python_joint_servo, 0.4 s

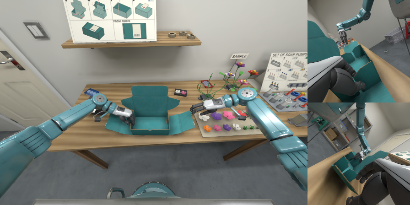R joints 36 43 -22 79 106 -80 -89, 490 -249 115, 17 38 -91, -5 92 38, 48, tips 15 16 124, 21 78 125, 4 79 125. L joints 53 36 -61 72 111 -66 -68, 461 136 38, -21 -25 -95, -11 97 -23, 0, tips 16 -45 123, 16 -55 125, 6 -45 62. Torso joints 311. Base. Head 0 48. Camera 144 0 586, 67 0 -74, 0 -100 0
right.servo_j([0.636, 0.748, -0.384, 1.379, 1.845, -1.402, -1.551])
right.gripper.move(0.048)
right.move_thumb(0.015, 0.016, 0.124)
right.move_index(0.021, 0.078, 0.125)
right.move_middle(0.004, 0.079, 0.125)
left.servo_j([0.926, 0.633, -1.067, 1.251, 1.931, -1.152, -1.184])
left.gripper.move(0.000)
left.move_thumb(0.016, -0.045, 0.123)
left.move_index(0.016, -0.055, 0.125)
left.move_middle(0.006, -0.045, 0.062)
torso.move(0.311)
base.move(0.000, 0.000, 0.000)
head.move(0.001, 0.836)

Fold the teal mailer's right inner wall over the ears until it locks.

right.servo_j([0.644, 0.742, -0.374, 1.318, 1.867, -1.434, -1.597])
right.move_middle(0.005, 0.078, 0.125)
left.servo_j([0.926, 0.616, -1.076, 1.212, 1.925, -1.159, -1.192])
left.move_thumb(0.021, -0.082, 0.100)
left.move_index(0.024, -0.018, 0.101)
left.move_middle(0.006, -0.045, 0.063)
head.move(0.000, 0.833)
